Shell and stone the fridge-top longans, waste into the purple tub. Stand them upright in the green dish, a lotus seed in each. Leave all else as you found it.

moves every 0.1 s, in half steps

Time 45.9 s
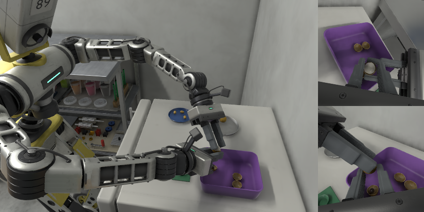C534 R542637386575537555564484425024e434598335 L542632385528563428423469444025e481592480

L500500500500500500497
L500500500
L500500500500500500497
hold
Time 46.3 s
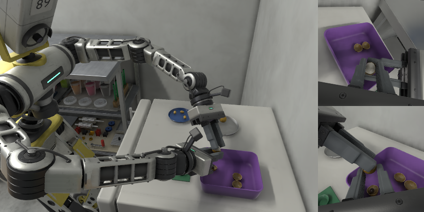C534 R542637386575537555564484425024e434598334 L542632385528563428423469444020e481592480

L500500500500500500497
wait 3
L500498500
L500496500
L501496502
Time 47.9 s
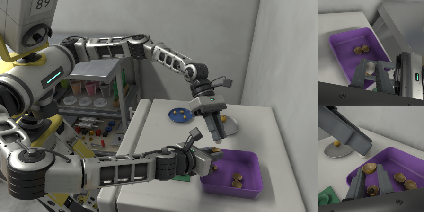C534 R542637386575537555564484425024e434598335 L543625387528563428423469444019e481589482

R500500500500500500514
hold
hold
hold
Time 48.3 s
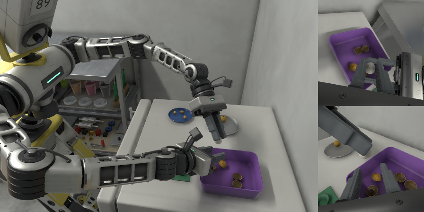C534 R542637386575537555564484425038e434598335 L543625387528563428423469444019e481589482

hold
hold
R492494490 L499502498497496506500
R478484473 L498504492490490519500
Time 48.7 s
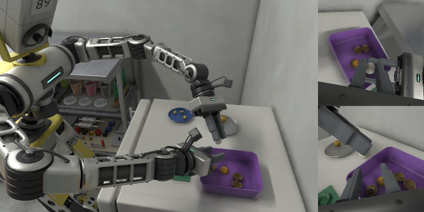C534 R540636384575537555564484425038e434597334 L543626387527563427426466443019e481589481

R461476453 L496508489485482531500
R447476438e443478454 L494512485480476538500e499510494
R441486430e434486452 L493510483478474544500
R439496426e432498455 L493510483478474547500
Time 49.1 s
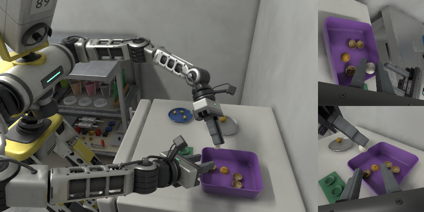C534 R529632371575537555564484425038e422593325 L542627383522559422451438439019e481591479

R444506432e436508462 L493512483477472545500
R453512444e448514472 L495514482477472545500
R469512465e466510484 L496508484477472545500
R486510483 L495512482478472547500
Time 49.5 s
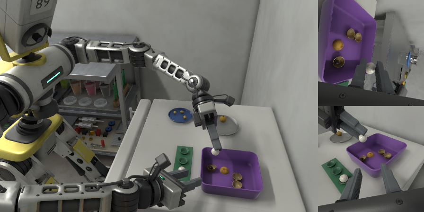C534 R520635360575537555564484425038e411595318 L540630380520552417488417445019e480596478

L496510484478472547500
L496510484476474548500
L496510484475474546500
L496512484477472545500
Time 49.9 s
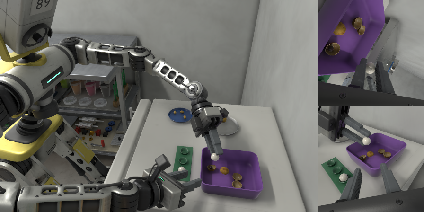C534 R520635360575537555564484425038e410596318 L539633376520544412528412462019e480600477

L496512484478472547500
L497510486478472547500
L496512484478474544500
L498510485478474544500
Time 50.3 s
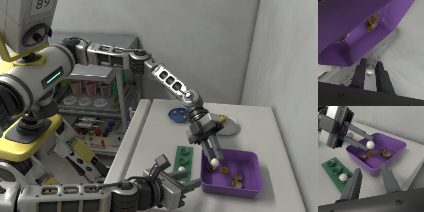C534 R520635360575537555564484425038e411596318 L539635373525537410562423485019e480603477

L499508487481476540500
L499508489483480532500
L499506494488488520500
L499504498496496509500
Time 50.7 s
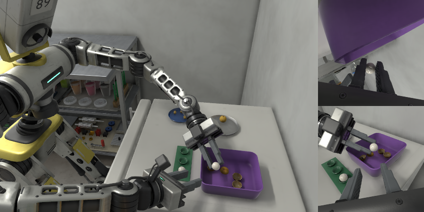C534 R520635360575537555564484425038e411596318 L539636371528533410578437502019e480605477

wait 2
L500500500500500500497
L500500500500500500497
L499500498500500500497
L499500498500500500497
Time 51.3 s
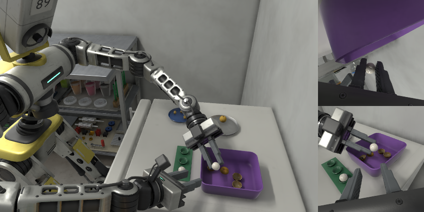C534 R520635360575537555564484425038e411596318 L538637371528533410578438501019e480605476

L500498500500500500497
L501498502500500500497
L500500500500500500497
L500502500500500500497
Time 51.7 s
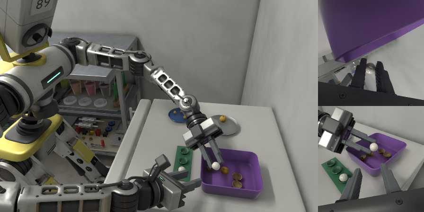C534 R520635360575537555564484425038e411596318 L539636371528533410578438501019e480605477

L500500500500500500497
L500500500500500500496
hold
L500500500
hold
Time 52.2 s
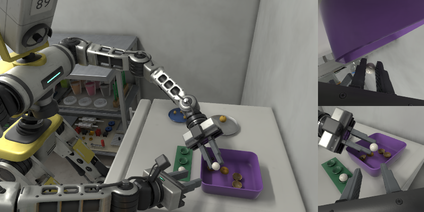C534 R520635360575537555564484425038e411596318 L539636371528533410578438501019e480605476

hold
hold
hold
hold
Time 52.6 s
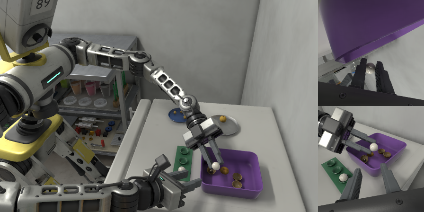C534 R520635360575537555564484425038e411596318 L539636371528533410578438501019e480605476

hold
hold
L493494504508508489508
L487488509514518476500
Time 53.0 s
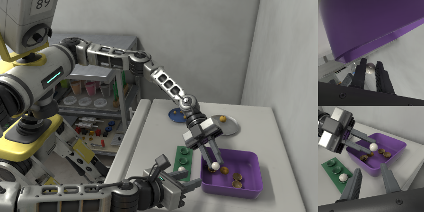C534 R520635360575537555564484425038e411596318 L538636371527534410576435498019e480604477

L483482511521524468500
L480482513524528461500
L478484514526532460500
L479488516526532460500
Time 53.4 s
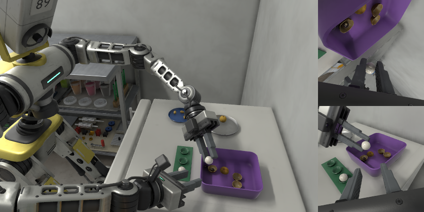C534 R520635360575537555564484425038e411596318 L534632374519543412553420473019e481597480

L480490518526532460500
L477496517527532458500
L479500516527532458500
L482504517526532460500
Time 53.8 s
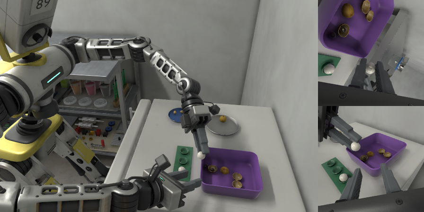C534 R520635360575537555564484425038e411596318 L529631378514555418518417447019e481591482

L483504519526532460500
L481506520527532458500
L480506518527530458500
L482506517526530460500
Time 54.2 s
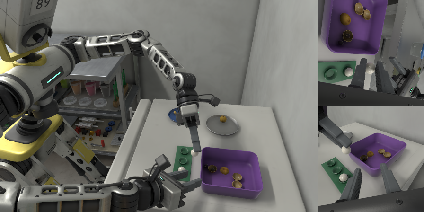C534 R520635360575537555564484425038e411596318 L525632382515566427479430432019e480585483

L482506517526532460500
L483510519528532459500
L483514519527532458500
L484518516525532459500
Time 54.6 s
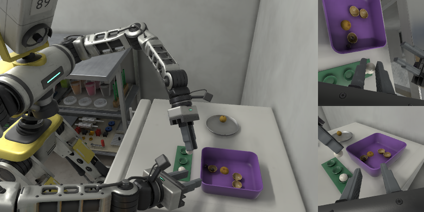C534 R520635360575537555564484425038e411596318 L522634386521575437444456430019e479578484

L485522518526530460500
L485526518526530460500
L487524514524528464500
L489522513520522471500
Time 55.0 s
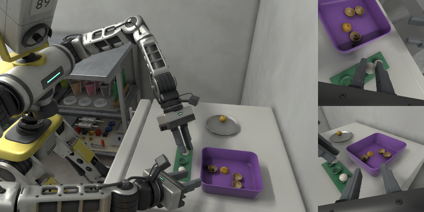C534 R520635360575537555564484425038e411596318 L519640389530578446421488440019e477572482

L493522508513514482500
L496524505506508490500
L498516501
hold
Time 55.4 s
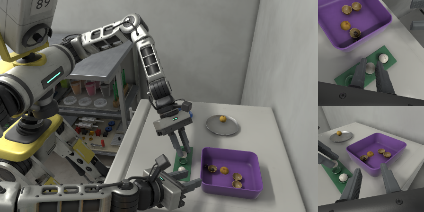C534 R520635360575537555564484425038e411596318 L518644391534579448416500445019e476571480

hold
L499512498
L499526498
L499528498
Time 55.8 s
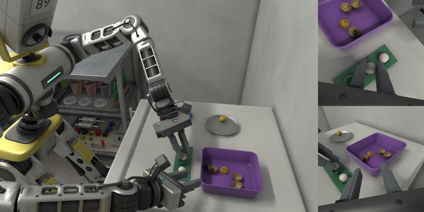C534 R520635360575537555564484425038e411596318 L517647390534579448416500445019e476572480

L500520500
L500510500
hold
hold
hold
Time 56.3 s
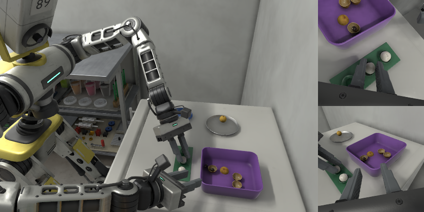C534 R520635360575537555564484425038e411596318 L517649390534579448416500445019e477573479

L498500501500502500510
L500500500500502500509
hold
L501500502
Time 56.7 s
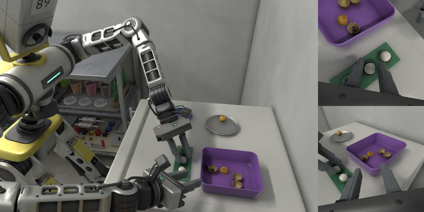C534 R520635360575537555564484425038e411596318 L517649390533579448416500446028e477573479

hold
hold
hold
L500482500500500500508
L505464504
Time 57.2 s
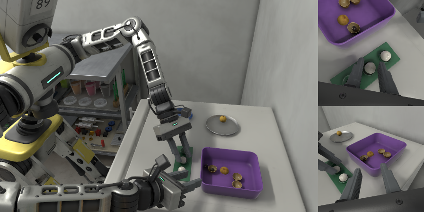C534 R520635360575537555564484425038e411596318 L517648390533579448416500446033e477573480

L519454526
L536458553
L552470574
L560480584
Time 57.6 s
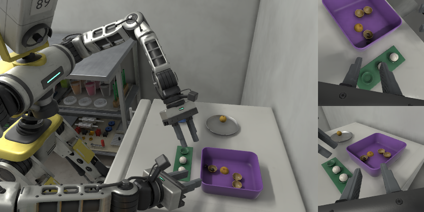C534 R520635360575537555564484425038e411596318 L524639400533579448416500446036e478572491

L564490588
L565496590
L563500589
L563502589
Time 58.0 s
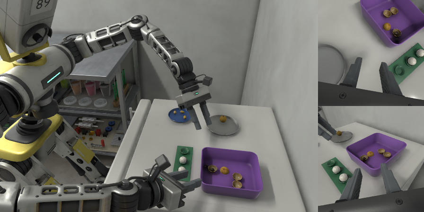C534 R520635360575537555564484425038e411596318 L538638419533579448416500446036e479578505

L563506589
L564510588
L559512582
L551514572
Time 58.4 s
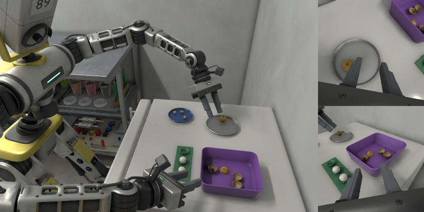C534 R520635360575537555564484425038e411596318 L551640438533579448416499446036e479586513

L540512556502498499500
L527508537
L514504517
L504502507
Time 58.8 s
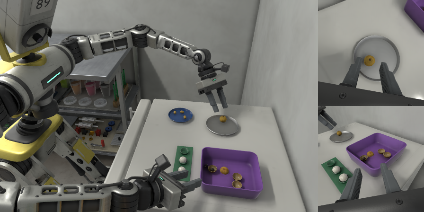C534 R520635360575537555564484425038e411596318 L558642447534579448416500445036e479589514

hold
L500500500
L501502497
L508516489
L513530479
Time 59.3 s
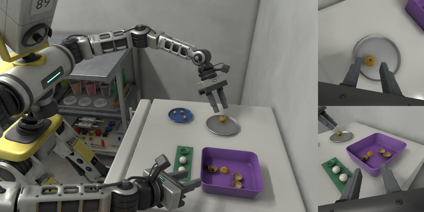C534 R520635360575537555564484425038e411596318 L558643446534579449416500445036e479590513

L514534476
L511526483
L507514492
hold
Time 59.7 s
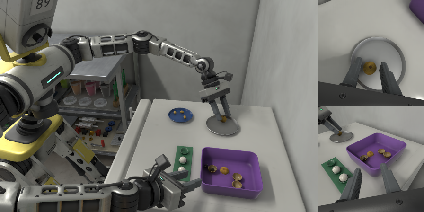C534 R520635360575537555564484425038e411596318 L560649442533579449416500445036e481594507

hold
hold
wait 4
L500500500500502500486
hold
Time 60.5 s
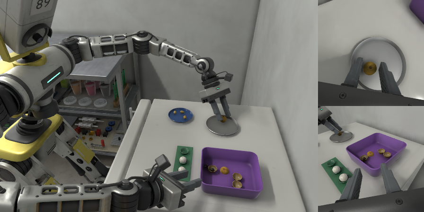C534 R520635360575537555564484425038e411596318 L561649443533579448416500446025e481594507

L500500500500500500500
hold
L500500500500500500497
hold
L500500500
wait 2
L499478498
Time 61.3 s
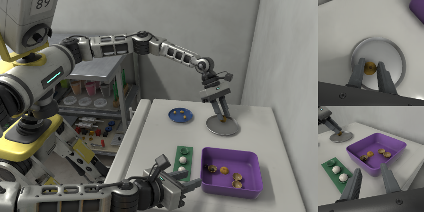C534 R520635360575537555564484425038e411596318 L561649443533579448416500446025e481594507

L498456492498500501500
L488446466495498503500e500464488
L477450433489498506500e501468477
R500500500 L470456409486496508500
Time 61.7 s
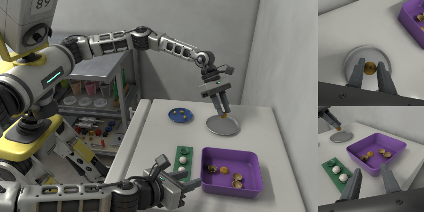C534 R520635360575537555564484425038e411596318 L558638435532577445416496445025e481588505

L468466401483496507500
L465474396483496507500
R503500505 L464482394482496508500
R518498524 L466486393482496508500
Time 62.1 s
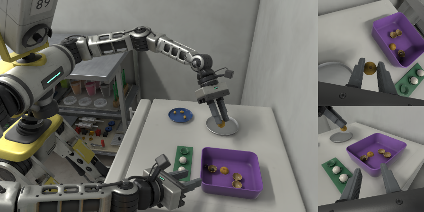C534 R521635361575537555564484425038e411595318 L551632413530572437419484444025e481587496

R534498550 L465490396482496510500
R551496572 L468494401484496509500
R560496584 L471498411485496506500
R562504580 L478502430489498504500
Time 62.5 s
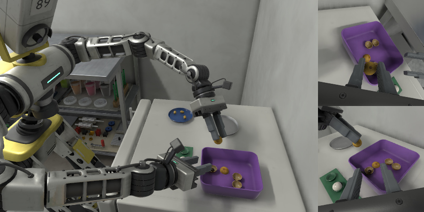C534 R531634375574537555564484425038e423594325 L544631392528566430422473444025e481589484

R559514566 L485502451490498503500
R547516545 L492500473
R533512527
R516508512
